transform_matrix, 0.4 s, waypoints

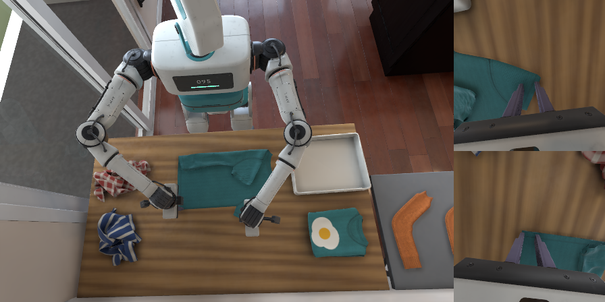R 526 -160 814, -1 1 -100, -100 0 1, 28. L 598 143 815, 0 0 -100, 100 0 0, 30. Base. Camera 635 118 1899, -30 -6 -95, 3 100 -7
right matrix: 0.005 -1.000 -0.008 0.526 -1.000 -0.005 0.005 -0.160 -0.006 0.008 -1.000 0.814; gripper: 0.028
left matrix: -0.002 1.000 0.000 0.598 1.000 0.002 -0.002 0.143 -0.002 0.000 -1.000 0.815; gripper: 0.030
base: 0.000 0.000 0.000

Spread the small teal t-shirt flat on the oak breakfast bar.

right matrix: 0.005 -1.000 -0.007 0.523 -1.000 -0.005 0.005 -0.161 -0.005 0.007 -1.000 0.812; gripper: 0.018
left matrix: -0.001 1.000 -0.006 0.595 1.000 0.001 0.000 0.143 0.000 -0.006 -1.000 0.813; gripper: 0.020
